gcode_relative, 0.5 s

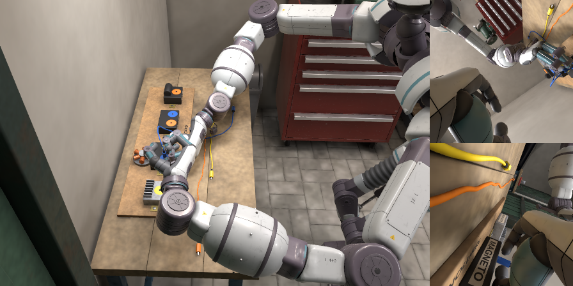R 844 115 61, 94 25 -25, -25 97 1, 11, tips 24 36 133, 26 81 135, 9 54 93. L 826 247 254, 69 -72 9, 72 69 0, 10, tips 24 -36 133, 26 -80 135, 8 -54 93. Base. Camera 657 1020 972, 1 -73 -68, -100 -3 1

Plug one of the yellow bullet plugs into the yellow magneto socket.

T1 G91 G1 X-27.2 Y-7.8 Z10.3
T2 G91 G1 X-6.4 Y-14.7 Z1.5 A-1.0 B2.8 C1.4 S10.7
